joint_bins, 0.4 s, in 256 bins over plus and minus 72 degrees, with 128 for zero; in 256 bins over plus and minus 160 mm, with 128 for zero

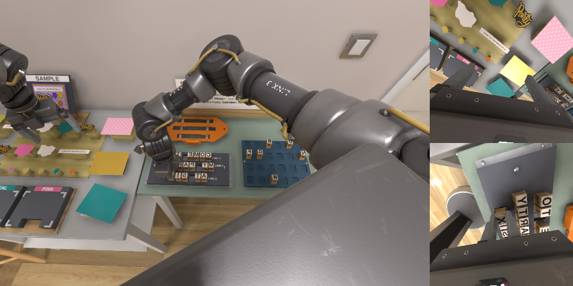R joints 82 2 -118 86 -61 -6 -65, 473 -42 51, 0 0 -100, 86 -50 0, 20. L joints 94 2 -133 30 -69 38 118, 701 237 205, 1 0 -100, -10 -100 0, 110. Torso joints 838. Base. Head -28 55. Camera 114 -34 716, 50 -27 -82, -47 -88 0

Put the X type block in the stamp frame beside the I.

125 127 127 125 130 127 126 0 128 128 127 128 128 129 128 255 128 128 128 128 128 128
